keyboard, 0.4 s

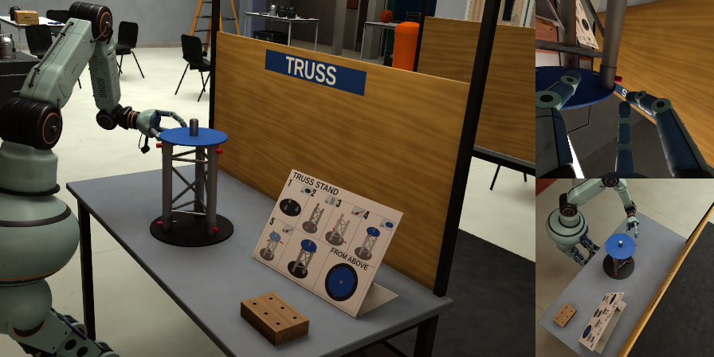R -251 473 1788, 97 7 -21, 22 -31 92, 47, tips 0 -75 147, 9 5 147, -9 5 147. Base. Camera 1484, 2 33 94, 100 -6 0

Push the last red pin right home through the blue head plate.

> a5 w4 z47 thumb 0 14 0 index 43 25 0 middle -43 25 0
